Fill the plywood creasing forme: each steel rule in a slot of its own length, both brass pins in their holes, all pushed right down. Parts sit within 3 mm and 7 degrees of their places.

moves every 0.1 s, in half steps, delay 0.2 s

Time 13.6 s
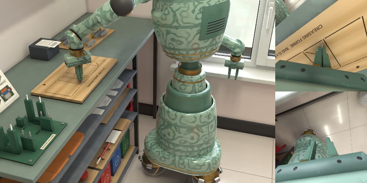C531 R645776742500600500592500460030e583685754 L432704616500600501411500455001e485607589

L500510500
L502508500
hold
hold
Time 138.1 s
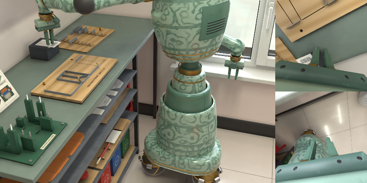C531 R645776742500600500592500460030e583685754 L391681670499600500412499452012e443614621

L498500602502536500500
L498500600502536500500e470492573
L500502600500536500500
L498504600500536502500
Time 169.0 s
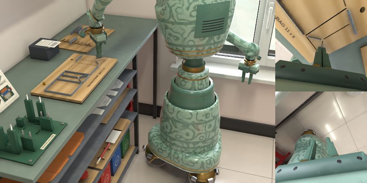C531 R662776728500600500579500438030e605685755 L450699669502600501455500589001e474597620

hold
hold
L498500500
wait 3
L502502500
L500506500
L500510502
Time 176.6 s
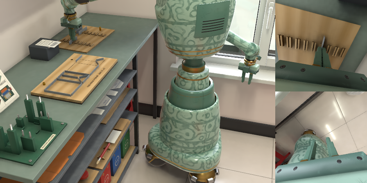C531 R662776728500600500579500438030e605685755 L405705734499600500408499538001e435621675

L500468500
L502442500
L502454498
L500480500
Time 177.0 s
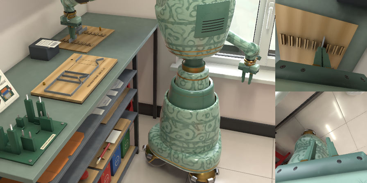C531 R662776729500600500579500438030e605685755 L405699734499600500408499538001e435619673

hold
L500500500
hold
hold
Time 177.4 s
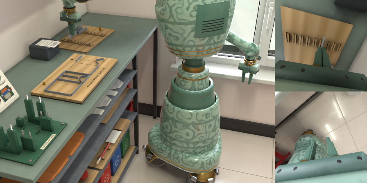C531 R662776728500600500579500438030e605685755 L405697734499600500408499538001e435619672

L502500498
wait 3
L506476488500506500500
L511456476500514500500
L517452462500524500500
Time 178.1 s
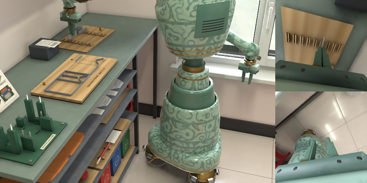C531 R662776728500600500579500438030e605685755 L406697734499600500408499539001e435618671

L521462450500534498500
L525474443500538498500
L525482441500538500500
L525488443500540500500e523482443
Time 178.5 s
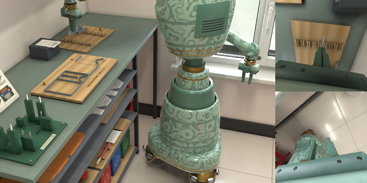C531 R662776729500600500579500438030e605685755 L409688725500600500417499556001e438612660

L525490443500540498500e525484447
L525494443500538498500
L525496441500538498500
L525498441500538500500
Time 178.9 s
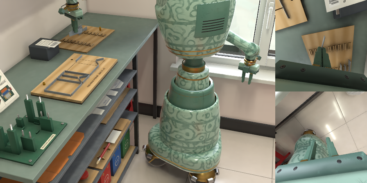C531 R662776729500600500579500438030e606685755 L415685713500600501436499577001e443608649

L525498443500538500500
L525500443500538498500
L525500443500540498500e535492457
L525502441500540500500e539496455
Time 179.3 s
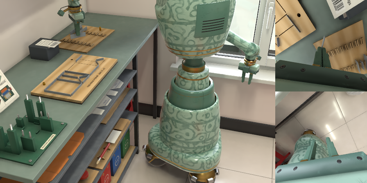C531 R662776728500600500579500438030e606685755 L420685701501600501460499592001e450604639

L525502441500538500500e539496459
L523504443500538500500e541494459
L523508443498538498500e539498463
L525514443498538498500
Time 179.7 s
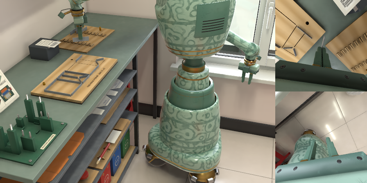C531 R662776728500600500579500438030e606685755 L426686689501600501487499599001e459603630

L525520441498538500500
L525530441500540500500
L523538445500538500500
L517544460500526498500e522520483
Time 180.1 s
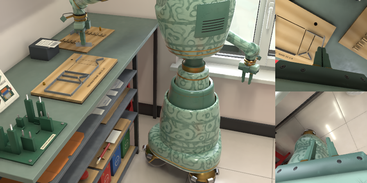C531 R662776728500600500579500438030e605685755 L431689677502600499515500599001e467603624

L509542478500512500500e508526494
L504528490
hold
hold
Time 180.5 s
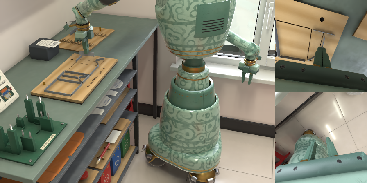C531 R662776728500600500579500438030e605685755 L434698670502600499531500595001e470607621

hold
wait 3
L498498502
hold
hold
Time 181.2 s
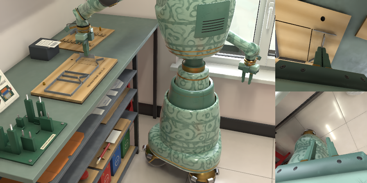C531 R662776728500600500579500438030e605685755 L434699670502600499531500595001e470607621

hold
L500502500
L500506500
L500510500
L500512500
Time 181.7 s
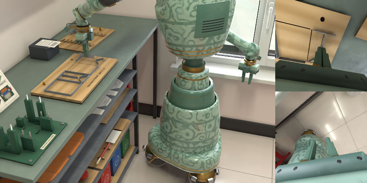C531 R662776728500600500579500438030e605685755 L434699670502600499531500595001e470607621

L500512500498502500500
L500510500
L500510500
L500510500
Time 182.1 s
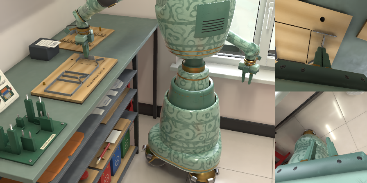C531 R662776728500600500579500438030e605685755 L434701670502600499532501595001e468608622

L500510500
L500512500502500502500
L500514500502500504500
L500510500
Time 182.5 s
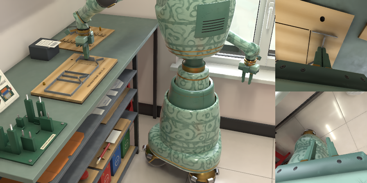C531 R662776728500600500579500438030e605685755 L434703670502600499532501595001e468608623

L500510500
hold
L500500500
hold
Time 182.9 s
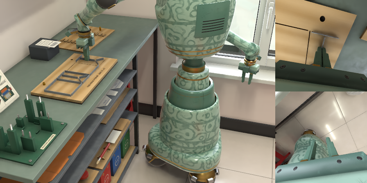C531 R662776728500600500579500438030e605685755 L434706670500600499532500595001e468609623

hold
hold
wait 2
L500500500500500500511
hold
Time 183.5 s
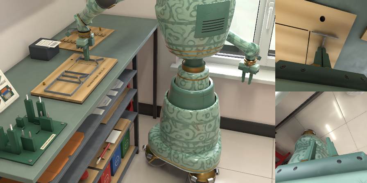C531 R662776728500600500579500438030e605685755 L434706670500600499532500595001e468609623

hold
hold
L500496500
L500482500
L500464504500498500500
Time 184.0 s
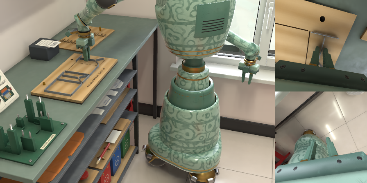C531 R662776728500600500579500438030e605685755 L434706670500600499532500595012e468609623

L495454530500488500500
L489454560500476500500e469490525
L486466580500466500500e451500539
L486476584500464500500e445502545
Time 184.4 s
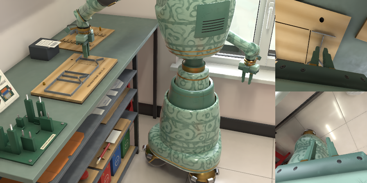C531 R662776728500600500579500438030e605685755 L433698674500600500526500597012e466606624

L486486584500464500500e443508551
L486490584500464500500
L486492586502462500500
L486494584502462500500
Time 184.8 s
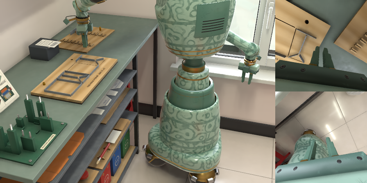C531 R662776728500600500579500438030e605685755 L430694692500600499500501600012e454607635

L486496584500462500500
L484498584500464500500
L486498584500464500500
L486498584500464500500
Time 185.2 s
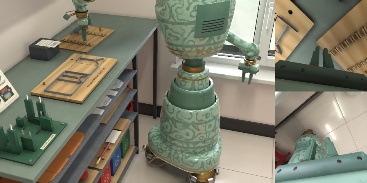C531 R662776728500600500579500438030e605685755 L426693710500600499473501596012e444610648

L486498584502464500500
L484498584502464500500
L486500584500464500500
L486502584500464502500
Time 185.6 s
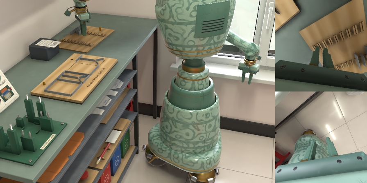C531 R662776729500600500579500438030e605685755 L423693727501600500449501586012e437614663

L486502584500462502500e486514578
L486502584500462500500
L484502584502464500500
L484508582502464502500
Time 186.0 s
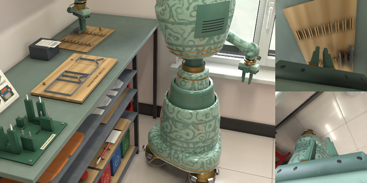C531 R662776728500600500579500438030e605685755 L419693745501600499428501569012e434618681

L486512582500464502500
L486516582500466502500
L488522566502474500500
L491526544502482500500
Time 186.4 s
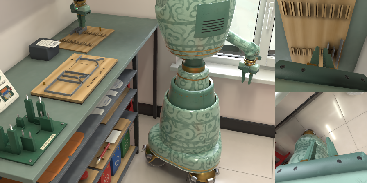C531 R662776728500600500579500438030e605685755 L416695763501600499412501548012e434622699

L496518520
L500508506500498502500
hold
hold
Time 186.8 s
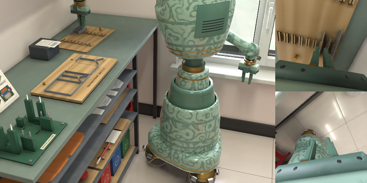C531 R662776729500600500579500438030e605685756 L414700771501600500407501538012e436624706

hold
hold
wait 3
L500520498
L500538498
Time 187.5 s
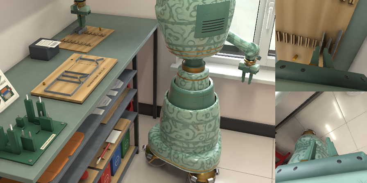C531 R662776728500600500579500438030e605685755 L414700771500600500408500538012e436624706

L502532498
hold
L500500500
hold
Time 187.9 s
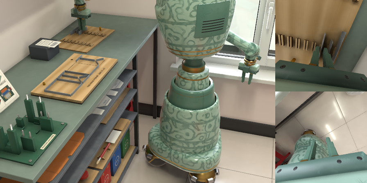C531 R662776729500600500579500438030e605685756 L414705771500600500408500538012e437627707

L500500500500500500488
hold
hold
hold
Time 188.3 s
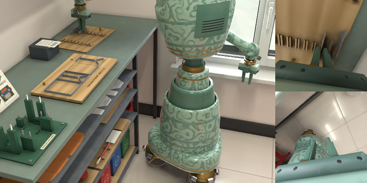C531 R662776729500600500579500438030e605685755 L414705771500600500408500538001e437627707

L500482500
L500452500
L500444498
L502466498
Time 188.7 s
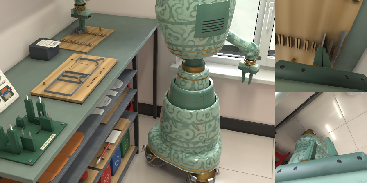C531 R662776729500600500579500438030e605685755 L414704771500600500408500538001e437626707

hold
hold
hold
L499482476
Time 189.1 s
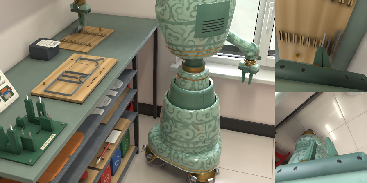C531 R662776729500600500579500438030e605685755 L414697771500600500408500538001e436623705

L499468452
L498466424
L500476406
L500484396500498498500
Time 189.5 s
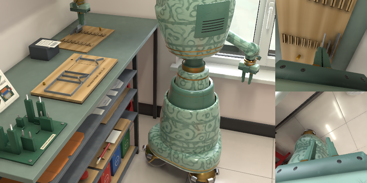C531 R662776729500600500579500438030e605685756 L414694766500600500407500538001e434622699

L500488394
L499490392500498498500
L499494390500498500500
L499496392500498500500
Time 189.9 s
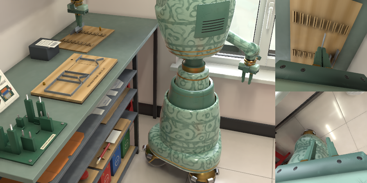C531 R662776729500600500579500438030e605685755 L414690743500600500407500537001e434617673

L499498392500498498500
L499498392500498498500e532484413
L499500392e540484415
L500500394500498500500e544486421
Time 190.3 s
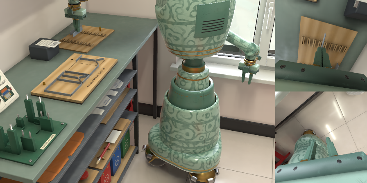C531 R662776728500600500579500438030e605685755 L414689721500600501407500536001e441612654

L498500394500496500500
L498500394
L500502394
L499504392500498498500e555492439
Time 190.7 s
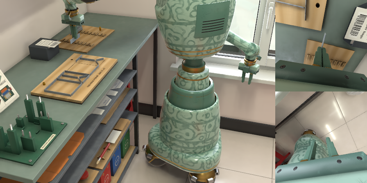C531 R662776728500600500579500438030e605685756 L414689699500600502406500534001e451609638

L499506392e555498445
L500510394500498500500e555500451
L500512396500498500500e553502457
L498516398500498500500e549508463
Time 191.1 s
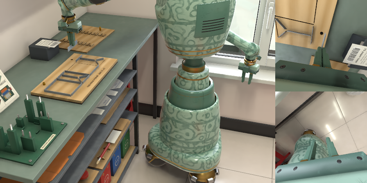C531 R662776728500600500579500438030e605685755 L415690676501600502406500533001e462607627

L498524402500498500500e541512471
L498532426e528516481
L501532454
L500520480
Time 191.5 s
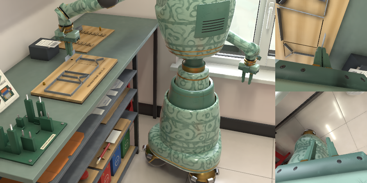C531 R662776728500600500579500438030e605685755 L415695655501600503405500531001e471610621

hold
hold
L500498500
L500500500
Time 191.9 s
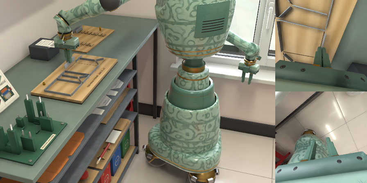C531 R662776728500600500579500438030e605685755 L415698651501600502405500532001e471611620

L500504500
L502508500
L502510500
L502510500
L500510500
